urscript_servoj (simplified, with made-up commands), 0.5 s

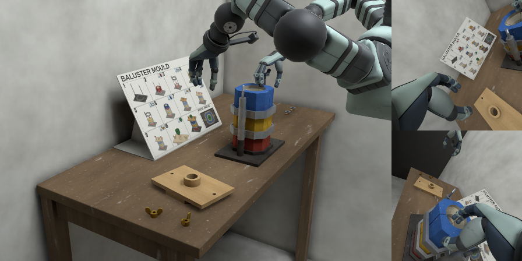R joints 129 50 56 131 31 0 -51, 414 -74 233, -6 20 -98, 68 72 10, 41, tips 13 12 105, 20 66 106, 5 66 105, -8 34 55. L joints 154 70 53 121 68 -10 -56, 444 294 312, 1 0 -100, -95 32 -1, 43, tips 13 -12 105, 20 -67 106, 6 -67 106, -8 -34 55. Torso joints 751. Base. Camera -103 1221 598, 49 -79 -36, -85 -53 0
right: servoj([2.2513, 0.8684, 0.9743, 2.2795, 0.5358, -0.0006, -0.8972])
right: rq_move(126)
right: set_thumb([0.013, 0.012, 0.105])
right: set_index([0.020, 0.066, 0.106])
right: set_middle([0.005, 0.066, 0.105])
right: set_ring([-0.008, 0.034, 0.055])
left: servoj([2.6890, 1.2285, 0.9164, 2.1192, 1.1800, -0.1671, -0.9763])
left: rq_move(119)
left: set_thumb([0.013, -0.012, 0.105])
left: set_index([0.020, -0.067, 0.106])
left: set_middle([0.006, -0.067, 0.106])
left: set_ring([-0.008, -0.034, 0.055])
set_torso([0.751])
set_base([0.000, 0.000, 0.0000])

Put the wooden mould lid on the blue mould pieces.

right: servoj([2.5247, 1.0129, 1.0096, 2.2733, 0.8148, -0.1885, -0.7895])
right: set_thumb([0.012, 0.012, 0.105])
right: set_index([0.020, 0.065, 0.106])
right: set_ring([-0.008, 0.034, 0.056])
left: servoj([2.4773, 1.2309, 0.7743, 2.2128, 1.0467, 0.2662, -0.6866])
left: rq_move(42)
left: set_thumb([0.013, 0.001, 0.105])
left: set_index([0.020, -0.079, 0.106])
left: set_middle([0.006, -0.080, 0.106])
set_base([0.000, 0.000, 0.0003])
